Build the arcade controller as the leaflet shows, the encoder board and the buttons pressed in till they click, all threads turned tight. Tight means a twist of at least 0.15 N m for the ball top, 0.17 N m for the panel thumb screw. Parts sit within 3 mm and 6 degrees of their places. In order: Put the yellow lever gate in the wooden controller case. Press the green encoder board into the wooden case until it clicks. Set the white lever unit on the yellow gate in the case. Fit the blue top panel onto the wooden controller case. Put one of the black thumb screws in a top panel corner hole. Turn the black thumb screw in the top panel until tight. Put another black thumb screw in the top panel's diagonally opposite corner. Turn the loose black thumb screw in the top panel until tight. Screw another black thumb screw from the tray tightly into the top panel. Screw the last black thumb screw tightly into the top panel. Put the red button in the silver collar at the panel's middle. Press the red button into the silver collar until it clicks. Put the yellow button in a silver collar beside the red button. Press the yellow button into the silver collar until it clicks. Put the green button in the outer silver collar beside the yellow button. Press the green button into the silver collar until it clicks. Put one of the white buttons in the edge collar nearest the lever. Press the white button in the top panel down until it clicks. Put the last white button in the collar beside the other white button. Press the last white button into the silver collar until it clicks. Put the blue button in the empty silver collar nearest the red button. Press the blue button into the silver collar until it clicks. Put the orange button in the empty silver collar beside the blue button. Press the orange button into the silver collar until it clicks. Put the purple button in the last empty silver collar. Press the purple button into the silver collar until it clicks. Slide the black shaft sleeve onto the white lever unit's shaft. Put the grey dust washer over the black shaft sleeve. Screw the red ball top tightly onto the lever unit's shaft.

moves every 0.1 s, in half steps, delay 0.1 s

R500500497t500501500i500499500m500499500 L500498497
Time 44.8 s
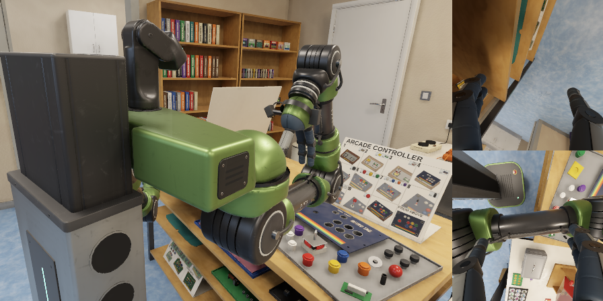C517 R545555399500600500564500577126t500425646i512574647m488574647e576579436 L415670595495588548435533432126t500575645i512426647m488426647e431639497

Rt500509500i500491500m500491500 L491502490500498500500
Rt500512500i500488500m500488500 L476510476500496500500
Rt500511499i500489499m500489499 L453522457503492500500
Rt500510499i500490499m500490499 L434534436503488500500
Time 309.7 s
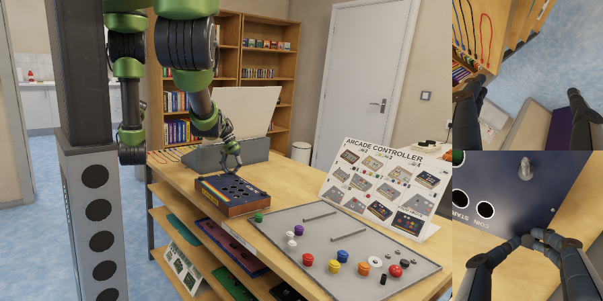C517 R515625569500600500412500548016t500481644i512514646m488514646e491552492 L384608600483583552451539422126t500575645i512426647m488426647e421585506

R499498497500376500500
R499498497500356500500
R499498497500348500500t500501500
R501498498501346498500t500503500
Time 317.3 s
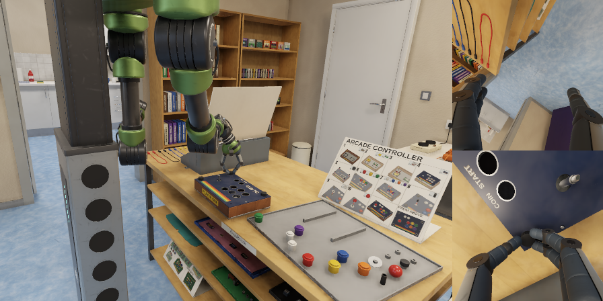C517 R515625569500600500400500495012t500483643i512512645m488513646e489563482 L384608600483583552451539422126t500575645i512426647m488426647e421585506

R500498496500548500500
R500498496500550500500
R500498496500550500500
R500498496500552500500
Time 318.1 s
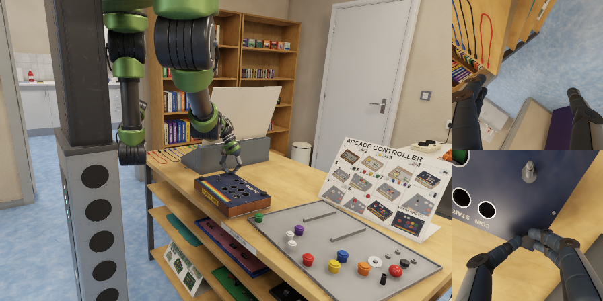C517 R515625568499600500411499546012t500483643i512509644m488515646e491553491 L384608600483583552451539422126t500575645i512426647m488426647e421585506

hold
R503498499501504498500m500477490
hold
hold
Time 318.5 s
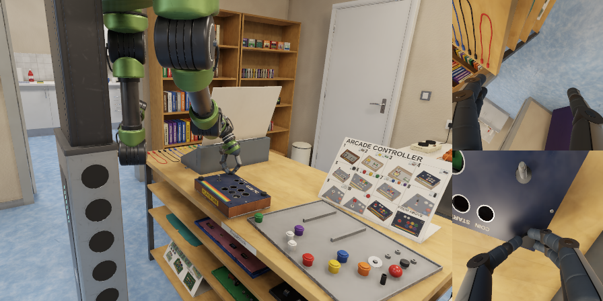C517 R515625568500600499414500550011t500483643i512509645m488515646e491551493 L384608600483583552451539422126t500575645i512426647m488426647e421585506

hold
Rt500510496i500495498m500488496
R503496499t500501500i500500501m500499500
Rt500499500i500502500m500501500
Rt500497500i500503500m500502500
R502498501t500496500i500504500m500503500
Ri500503500
Rt500499500i500503500
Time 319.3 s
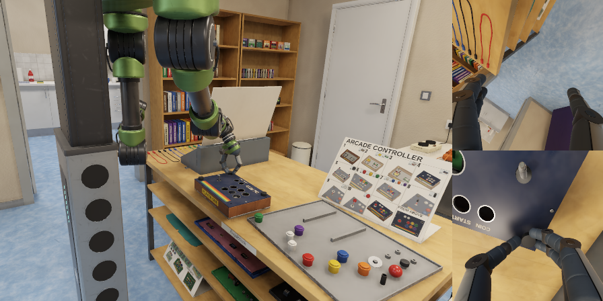C517 R515624568500600499414500551018t500480643i512512645m488519647e491551493 L384608600483583552451539422126t500575645i512426647m488426647e421585506

Rt500502500
hold
Rt500502500
Ri500500499
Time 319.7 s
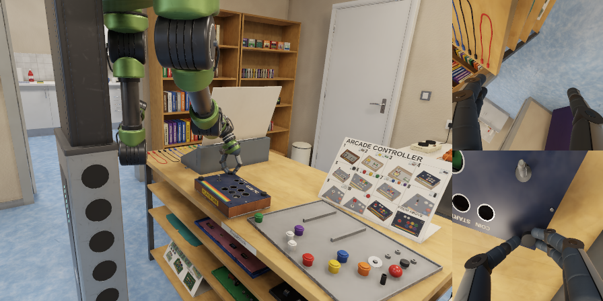C517 R515624569500600500414500551019t500481644i512515645m488520647e491550494 L384608600483583552451539422126t500575645i512426647m488426647e421585506

hold
R499488497
R499474497
R514460483t500495501i500509501m500506500
R535454456500498500500t500494501i500510501
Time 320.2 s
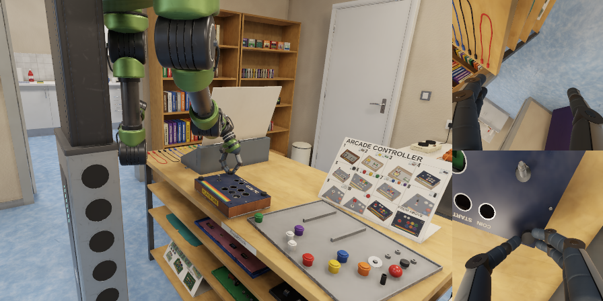C517 R515623569500600500414500551019t500481644i512515644m488520647e491551493 L384608600483583552451539422126t500575645i512426647m488426647e421585506

R562458428t500494502i500509502
R581468407500496500500t500496501
R593478395
R596486390500496500500i500501500
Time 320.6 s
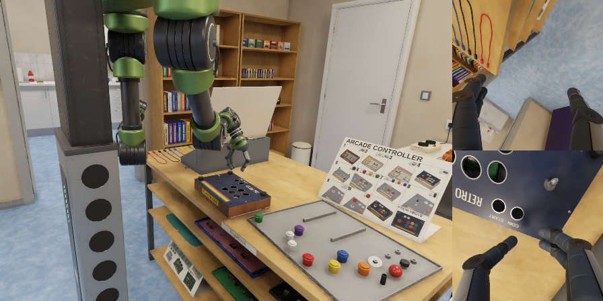C517 R525616558500600500413500550034t500474645i512525646m488526647e494561484 L384608600483583552451539422126t500575645i512426647m488426647e421585506

R596490390500496500500t500499500i500501500
R597492389500496500500
R597494389500496500500
R597496389498496499500
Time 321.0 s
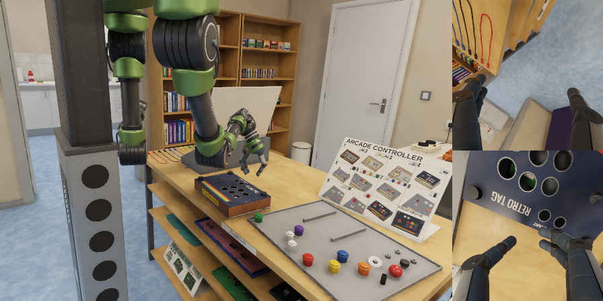C517 R540614541500600501412500548035t500473645i512526646m488526647e498570469 L384608600483583552451539422126t500575645i512426647m488426647e421585506

R596498390498496499500
R596500390498496499500
R598502391500496500500
R599504390500496500500
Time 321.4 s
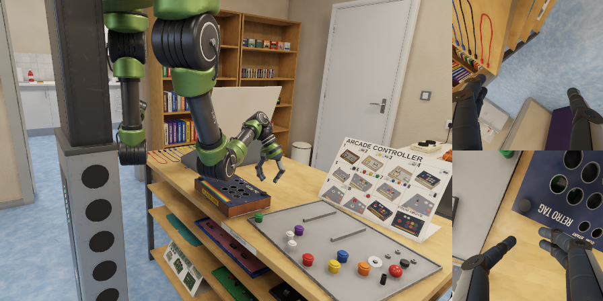C517 R556614524500600500411500546036t500473645i512526647m488526647e502576458 L384608600483583552451539422126t500575645i512426647m488426647e421585506

R597504389500496500500
R597504389498496499500
R596504390499496497500
R596506390499496497500
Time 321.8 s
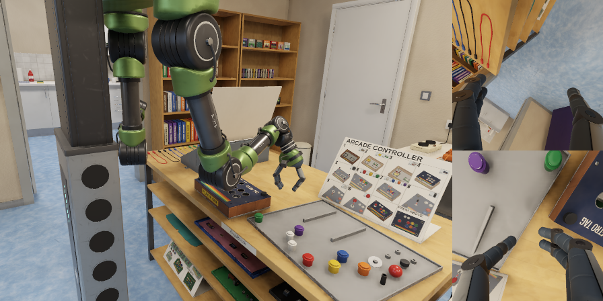C517 R572615506499600500410499544036t500473645i512526647m488526647e504579449 L384608600483583552451539422126t500575645i512426647m488426647e421585506

R598506391
R598506391500496500500
R598506391500496500500
R596506390
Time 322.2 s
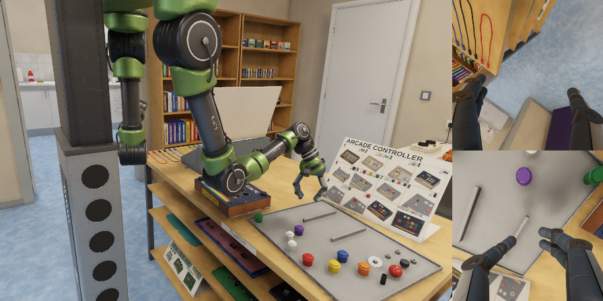C517 R588616489499600500409499542036t500473645i512526647m488526647e508580442 L384608600483583552451539422126t500575645i512426647m488426647e421585506

R596506390499496497500
R596506390499496497500
R596508390499496497500
R596510390499496497500
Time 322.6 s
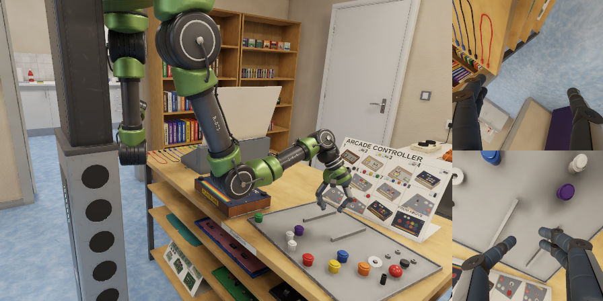C517 R604618472499600500408499540036t500473645i512526647m488526647e513579438 L384608600483583552451539422126t500575645i512426647m488426647e421585506

R595514392499496497500
R597516393501496498500
R595518392500496500500
R597518393500496500500
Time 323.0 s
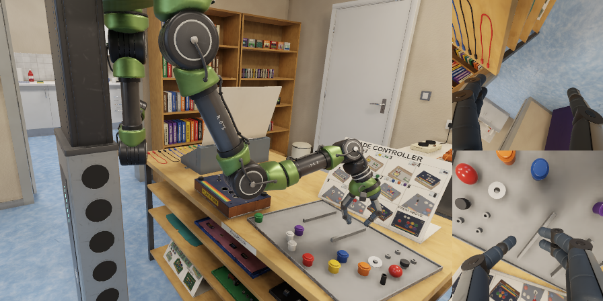C517 R618620457500600500407500538036t500473645i512526647m488526647e521576434 L384608600483583552451539422126t500575645i512426647m488426647e421585506

R595520392499496497500
R594522394499496497500
R584520402
R570516419
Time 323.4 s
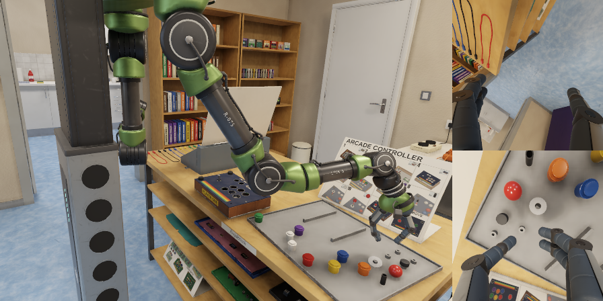C517 R635624437499600500406499535036t500473645i512526647m488526647e533571430 L384608600483583552451539422126t500575645i512426647m488426647e421585506

R548510443499498497500
R527504469
hold
hold
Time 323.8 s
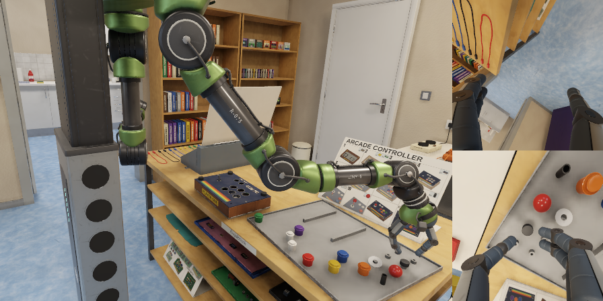C517 R644626428500600500406500534036t500473645i512526647m488526647e541566426 L384608600483583553451539422126t500575645i512426647m488426647e421585506

R498496499500500500500
hold
hold
hold
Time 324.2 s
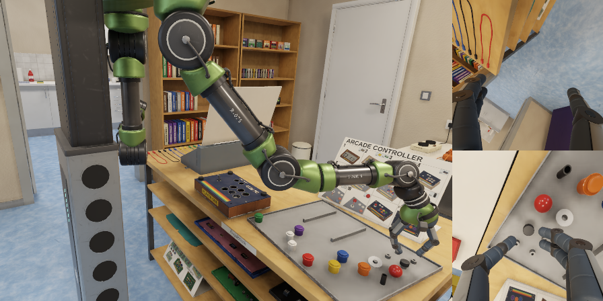C517 R644626428500600500406500534036t500473645i512526647m488526647e541565426 L384608600483583552451539422126t500575645i512426647m488426647e421585506

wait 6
R496500502
hold
hold
hold
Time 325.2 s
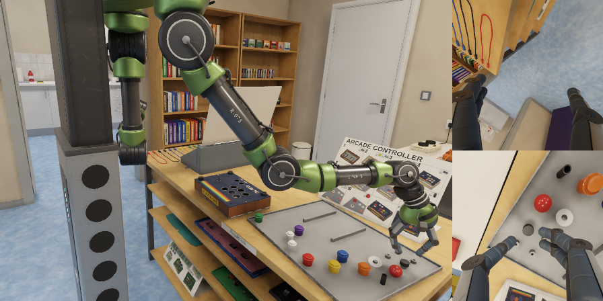C517 R644626428500600500406500534036t500473645i512526647m488526647e541565426 L384608600483583552451539422126t500575645i512426647m488426647e421585506

hold
R498518499
R500536500
R500552500
R498550499
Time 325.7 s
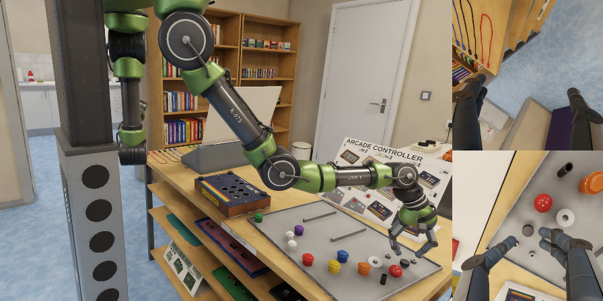C517 R644628429500600500406500534036t500473645i512526647m488526647e541565426 L384608600483583552451539422126t500575645i512426647m488426647e421585506

R498536499
hold
hold
Rt500504500i500496500m500495500
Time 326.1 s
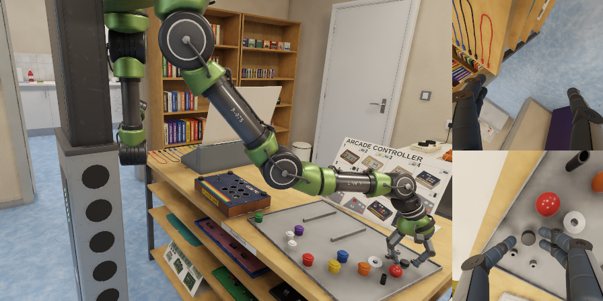C517 R644635429500600500406500534036t500473645i512526647m488526647e543564426 L384608600483583552451539422126t500575645i512426647m488426647e421585506

Rt500512500i500488500m500488500
Rt500501500i500499500m500498500
Rt500506498i500495498m500495498
Rt500505500i500495500m500495500
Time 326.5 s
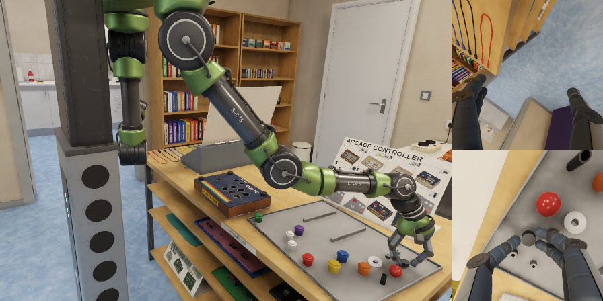C517 R644635429500600500406500534022t500480645i512519647m488519647e543564426 L384608600483583552451539422126t500575645i512426647m488426647e421585506

Rt500506499i500495499m500495499
Rt500508498i500494499m500493498
Rt500510495i500492497m500491496
hold
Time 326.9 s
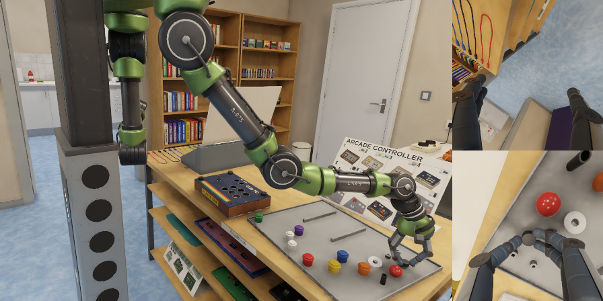C517 R644635429500600500406500534016t500483645i512516646m488516646e542564426 L384608600483583552451539422126t500575645i512426647m488426647e421585506

Rt500510496i500491497m500490497
hold
hold
R497478501
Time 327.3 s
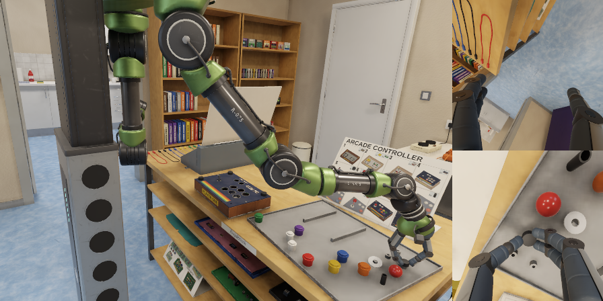C517 R644635429500600500406500534014t500485644i512516646m488515646e542564426 L384608600483583552451539422126t500575645i512426647m488426647e421585506

R494458501
R479436515500494500500
R459428531500486500500
R432434551500478500500
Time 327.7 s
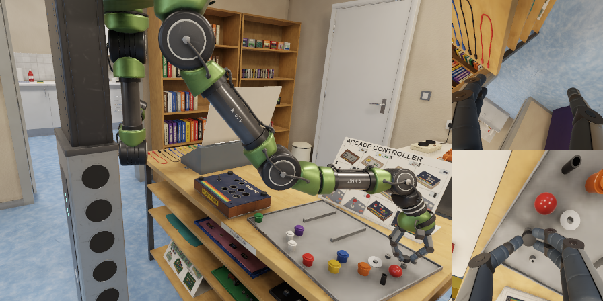C517 R644632429500600500406500534014t500484644i512515646m488515646e541566426 L384608600483583552451539422126t500575645i512426647m488426647e421585506

R410444566500472500500
R395458575500468500500
R387464577500466500500
R383470575502464501500
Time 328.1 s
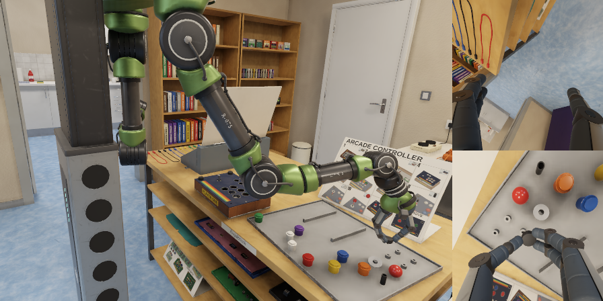C517 R631621438501600500402501521014t500484644i512515646m488515646e529574428 L384608600483583552451539422126t500575645i512426647m488426647e421585506

R381474571501464503500
R378480569501464503500
R375482565501466503500
R374484564502466501500
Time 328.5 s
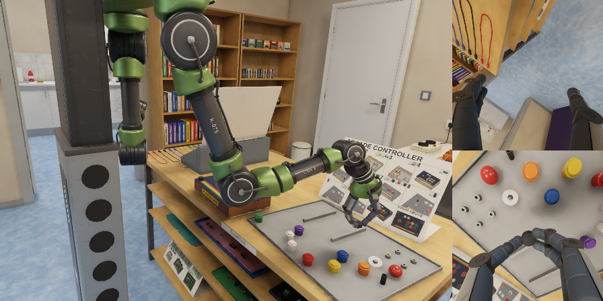C517 R612616450501600500400501501014t500484644i512515646m488515646e513580429 L384608600483583552451539422126t500575645i512426647m488426647e421585506

R373484561502466501500
R374486564500464500500
R375486562499464502500
R375486562499464502500
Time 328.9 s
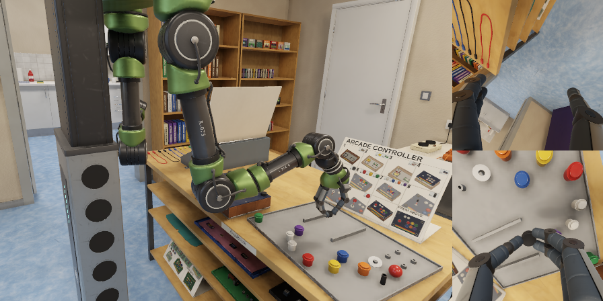C517 R595614459501600500401501485014t500484644i512515646m488515646e498584427 L384608600483583552451539422126t500575645i512426647m488426647e421585506

R375486562501466503500
R373488561502466501500
R373490561502466501500
R371492558501464503500
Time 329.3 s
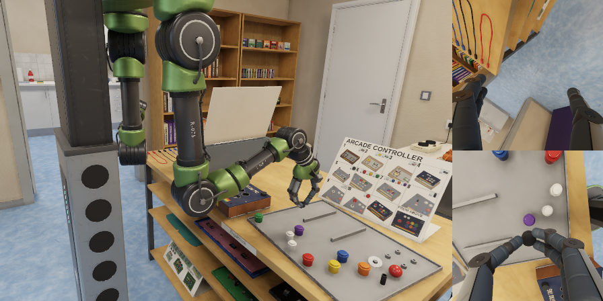C517 R572611471501600499407501463014t500484644i512515646m488515646e486585422 L384608600483583552451539422126t500575645i512426647m488426647e421585506

R372492556501464503500
R370496555501464503500
R370498552502466501500
R368500551502466501500
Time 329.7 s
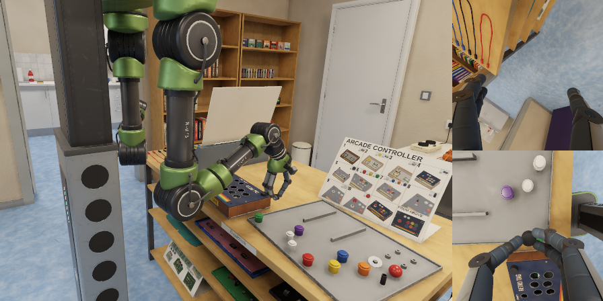C517 R552610480501600499416500446014t500484644i512515646m488515646e478585416 L384608600483583552451539422126t500575645i512426647m488426647e421585506

R369500549502466501500
R372502549501466503500
R378502546501468503500
R398502537501474503500
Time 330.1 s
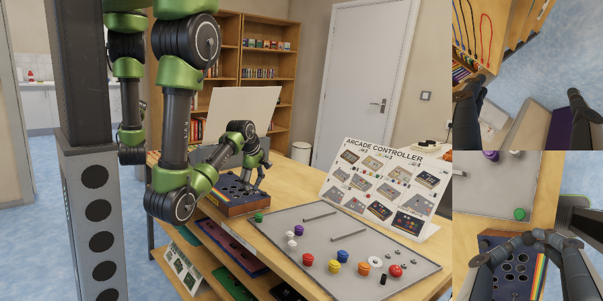C517 R531610489501600499428500431014t500484644i512515646m488515646e475584408 L384608600483583552451539422126t500575645i512426647m488426647e421585506

R422502529502480501500
R452502517502488501500
hold
hold
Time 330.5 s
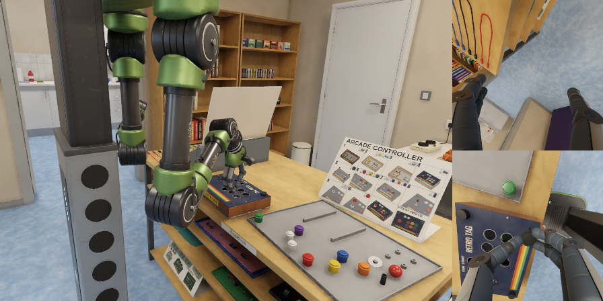C517 R517610494501600500437500422014t500484644i512515646m488515646e477584404 L384608600483583552451539422126t500575645i512426647m488426647e421585506

hold
R500500500501500503500t500509497m500490496
hold
hold
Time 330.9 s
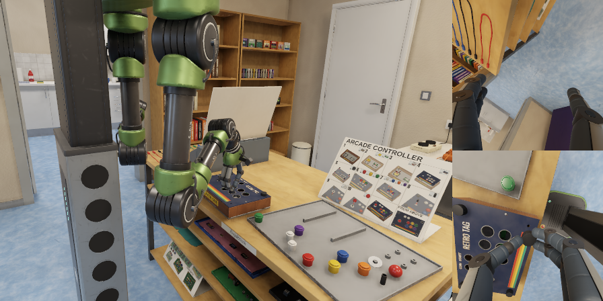C517 R516610494500600500438500422014t500484644i512515646m488515646e478584404 L384608600483583552451539422126t500575645i512426647m488426647e421585506

R499500497
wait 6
R501500498
hold
hold
hold
R499514497
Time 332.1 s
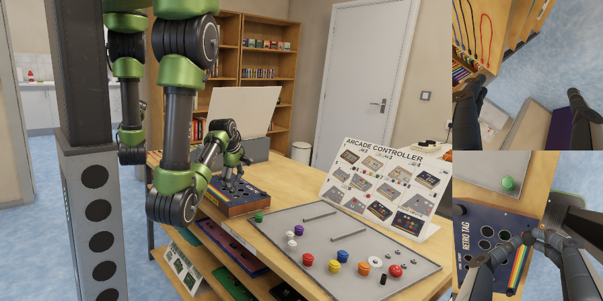C517 R516611494500600500438500422014t500484644i512515646m488515646e477584404 L384608600483583552451539422126t500575645i512426647m488426647e421585506

R499530497
R499548497
R499552497
R499550497
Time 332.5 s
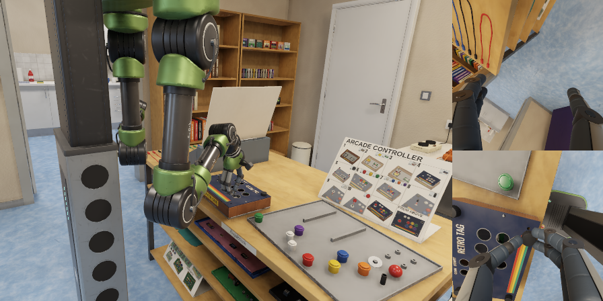C517 R516615494500600500438500422014t500484644i512515646m488515646e477583403 L384608600483583552451539422126t500575645i512426647m488426647e421585506

R499540497
R498530499
R498520499
R498512499
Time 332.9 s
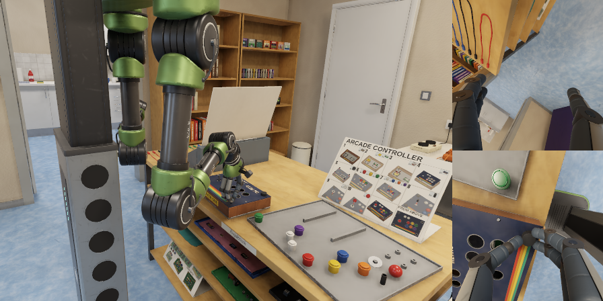C517 R516622494500600500438500422014t500484644i512515646m488515646e476583401 L384608600483583552451539422126t500575645i512426647m488426647e421585506

R499508497500508500500
R499506497500546500500
R499504497500588500500
R500502496500624500500
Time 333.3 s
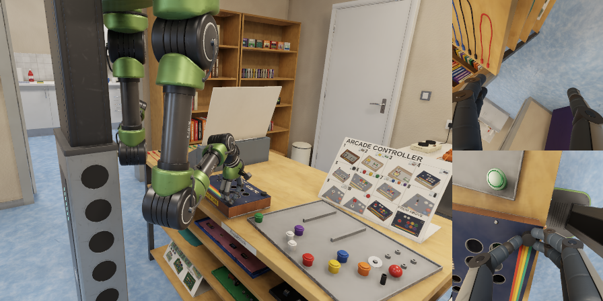C517 R516624494499600500429499429014t500483644i512514645m488514646e477583401 L384608600483583552451539422126t500575645i512426647m488426647e421585506

R502502497500640500500
R502500497501646498500
R500500496499640497500
R500500496499602497500
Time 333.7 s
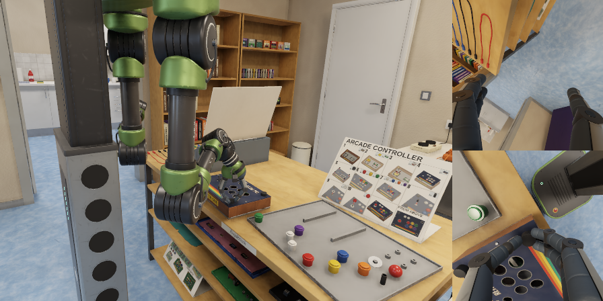C517 R516624494499600501400499497013t500483644i512514645m488514646e481585409 L384608600483583552451539422126t500575645i512426647m488426647e421585506

R502500497498558499500
hold
hold
hold
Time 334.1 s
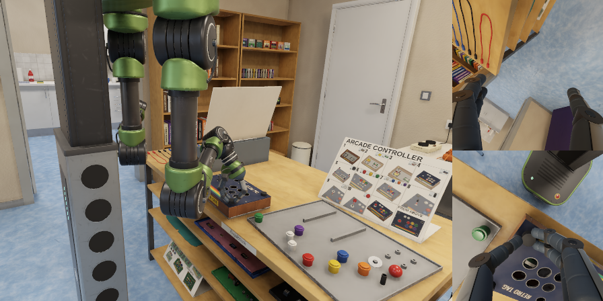C517 R516624494500600501405500532014t500484644i512514645m488515646e482585416 L384608600483583552451539422126t500575645i512426647m488426647e421585506

hold
R501502498498498499500t500505499i500496499m500495499
R501502498498488499500t500499500i500499500m500499500
R500504500498448499500t500498500i500501500m500501500
R500504500499404502500t500497500i500503500m500503500
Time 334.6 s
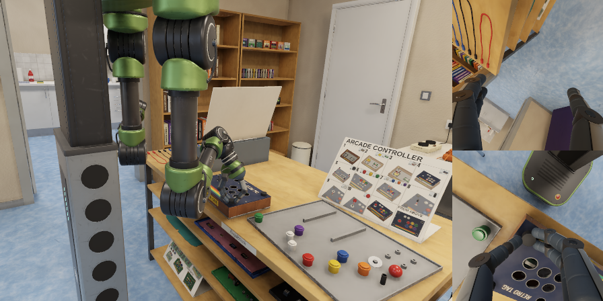C517 R516624494500600500404500529016t500483645i512515646m488516646e483585416 L384608600483583552451539422126t500575645i512426647m488426647e421585506

R500504500499370502500
R501500498502356501500
R498498499503350499500i500502500m500502500
R498496499504358498500t500502501i500498501m500498500
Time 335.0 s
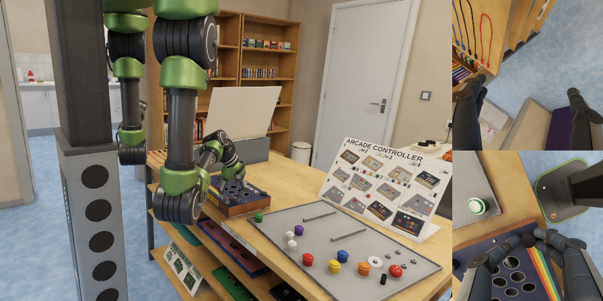C517 R516625494499600498404498473020t500480645i512518646m488518646e480584408 L384608600483583552451539422126t500575645i512426647m488426647e421585506

R499496502505398496500t500501500i500499500
R502496501504452498500t500509497i500493498m500492498
R500498500503526499500t500518492i500487495m500487495
R501498498502588501500t500518492i500487495m500486494
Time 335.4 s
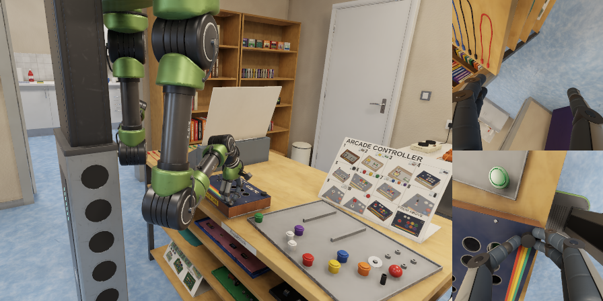C517 R516624494500600499438499422017t500482645i512516646m488516646e476583401 L384608600483583552451539422126t500575645i512426647m488426647e421585506

R499498497502630501500t500515494i500492497m500488495
R499498497501650498500t500517493i500489496m500486495
R499496497499658497500t500518492
R499496497499654497500t500514494i500491497m500488496
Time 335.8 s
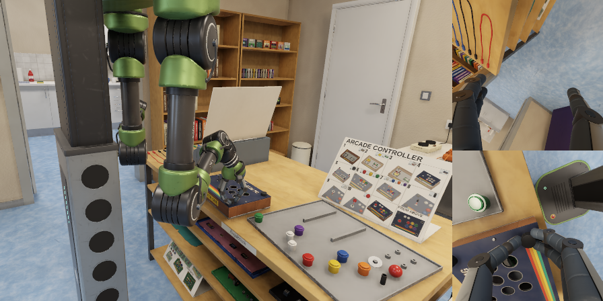C517 R516624494498600500403498477013t500483644i512513645m488515645e480584406 L384608600483583552451539422126t500575645i512426647m488426647e421585506

R501496498499614497500t500505498i500497499m500495498
R501496498499560497500t500499500i500501500m500501500
R500496500498480499500t500498500i500502500m500502500
R500498500500414500500t500498500i500502500
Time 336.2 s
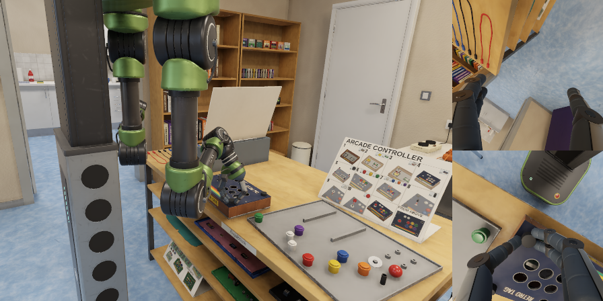C517 R516624494500600500406500535016t500482644i512515645m488517646e483585417 L384608600483583552451539422126t500575645i512426647m488426647e421585506

R500498500500368500500
R501500498501350498500
R498498499501344498500
R500498500503348499500t500499501i500500501
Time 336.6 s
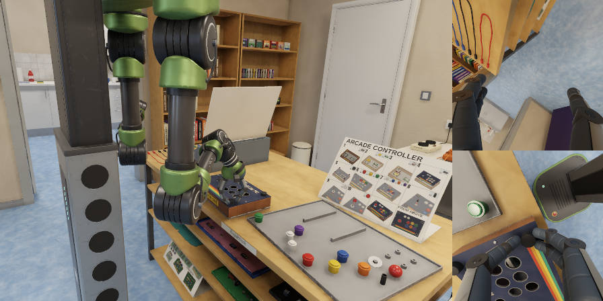C517 R516624494499600499405499468019t500481644i512516645m488517646e481585408 L384608600483583552451539422126t500575645i512426647m488426647e421585506

R499496502504388498500i500499502m500498501
R502498501506440499500t500505499i500497499m500496499
R500498500504514498500t500516494i500488496m500488496
R501500498502578501500t500523490i500483493m500482493
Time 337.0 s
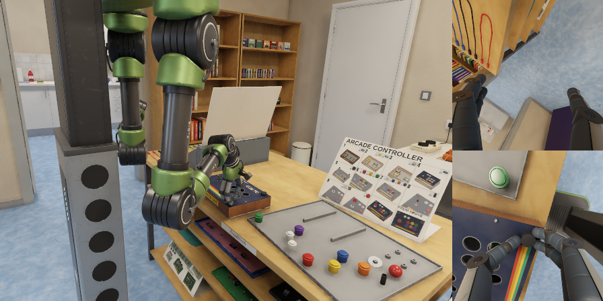C517 R516624494500600499438499421017t500482644i512515646m488516646e476583401 L384608600483583552451539422126t500575645i512426647m488426647e421585506

R499498497500624500500t500519491i500486494
R499498497500648500500t500518492i500487495m500485494
R499498497501658498500t500517493i500489496m500486495
R499498497499658497500t500515494i500490496m500488495
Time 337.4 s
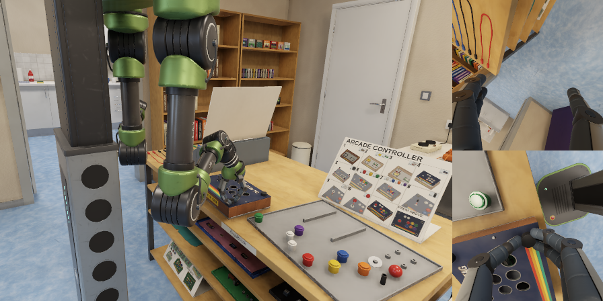C517 R516624494499600499404498473013t500483644i512513645m488514646e480584405 L384608600483583552451539422126t500575645i512426647m488426647e421585506

R499498497499624497500t500507498i500495498m500494498
Rt500499500i500500499m500500499
R501498498498496499500t500498500i500501500m500501500
R501498498498426499500t500497500i500502500m500502500
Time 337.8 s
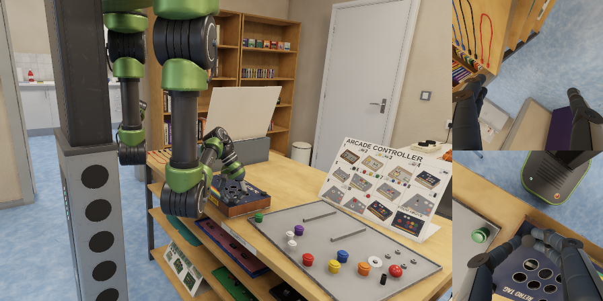C517 R515624494500600500406500535016t500482644i512514645m488516646e483585416 L384608600483583552451539422126t500575645i512426647m488426647e421585506

R500498500500376500500
R498498499500352500500t500499500
R498498499503344499500t500502500
R500498500503344499500t500498501i500501501
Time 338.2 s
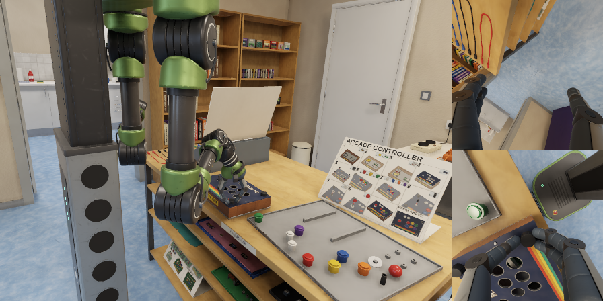C517 R515624494499600499404498472020t500480644i512516646m488517646e481585409 L384608600483583552451539422126t500575645i512426647m488426647e421585506

R502498501504378498500
R502498501t500505499i500496499m500496499
R500498500504500498500t500515495i500489496m500489496
R499500497502566501500t500522490i500482493m500482493
